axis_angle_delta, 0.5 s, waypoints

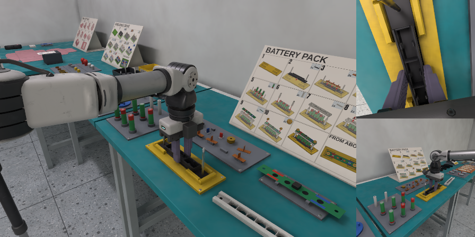R 699 -175 19, 1 0 -100, 96 28 1, 26. Base. Camera 506 -689 409, 30 84 -45, 94 -34 -1

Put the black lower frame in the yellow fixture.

position: 0.0 0.0 0.0; rotation: -0.19 -0.96 -0.21 0.1; gripper: 3.9
